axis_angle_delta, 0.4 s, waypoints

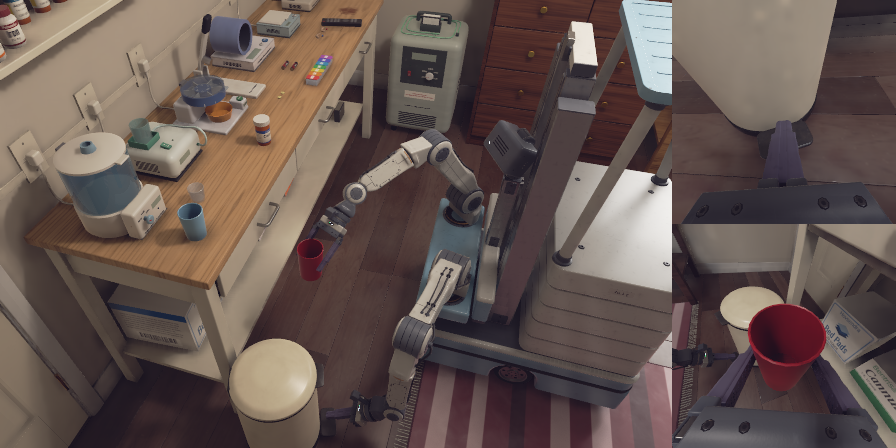R 692 321 517, 36 74 -56, 91 -40 5, 72. L 555 581 88, 81 9 -58, 11 -99 0, 0. Camera 310 1241 1668, 22 -67 -71, -96 -30 -1

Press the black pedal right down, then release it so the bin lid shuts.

right position: 0.0 0.0 -1.1; gripper: 6.7
left position: -0.1 0.0 -1.1; rotation: 0.30 0.75 0.59 0.9
